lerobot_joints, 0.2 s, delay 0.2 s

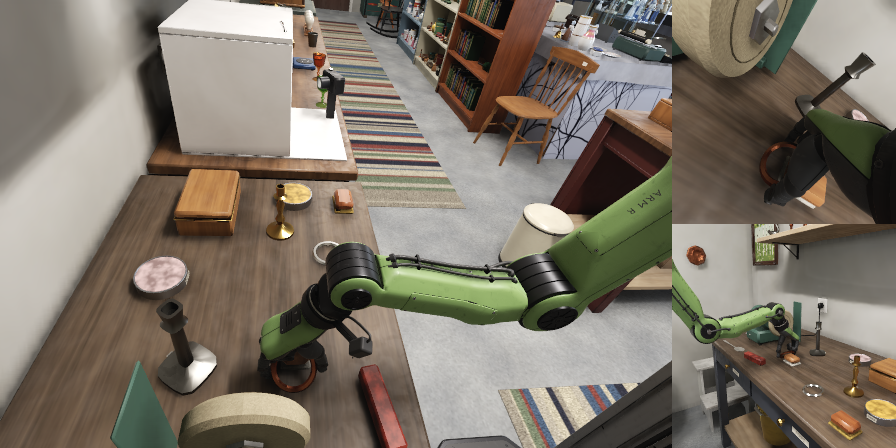R joints 23 1 80 -76 -1, 583 -162 885, -18 -2 -98, 98 0 -18, 48, tips 15 3 125, 15 90 126, 6 44 73, -10 40 65. Torso joints 817. Camera 603 131 1442, -14 -75 -64, -99 10 10
{"j1.pos": 23.4, "j2.pos": 0.7, "j3.pos": 79.8, "j4.pos": -76.3, "j5.pos": -0.6, "grip.pos": 50, "thumb_x.pos": 15.1, "thumb_y.pos": 3.3, "thumb_z.pos": 125.2, "index_x.pos": 15.2, "index_y.pos": 89.8, "index_z.pos": 126.3, "middle_x.pos": 6.3, "middle_y.pos": 43.8, "middle_z.pos": 73.0, "ring_x.pos": -10.0, "ring_y.pos": 40.4, "ring_z.pos": 64.7, "t1.pos": 817.1}

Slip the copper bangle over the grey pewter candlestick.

{"j1.pos": 23.4, "j2.pos": 0.7, "j3.pos": 79.8, "j4.pos": -76.3, "j5.pos": -0.6, "grip.pos": 55, "thumb_x.pos": 15.1, "thumb_y.pos": 2.3, "thumb_z.pos": 124.3, "index_x.pos": 15.1, "index_y.pos": 91.9, "index_z.pos": 125.4, "middle_x.pos": 6.3, "middle_y.pos": 43.7, "middle_z.pos": 74.6, "ring_x.pos": -10.0, "ring_y.pos": 40.5, "ring_z.pos": 65.6, "t1.pos": 817.1}
